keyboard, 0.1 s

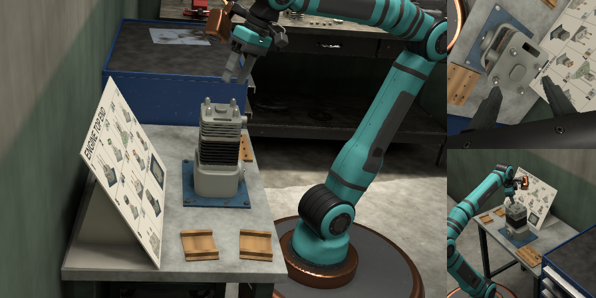R 64 425 1226, -32 94 -13, -55 -30 -78, 60. Camera 728, 4 45 89, 100 -9 0

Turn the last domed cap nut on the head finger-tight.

> d12 r1 w7 i1 q5 j3
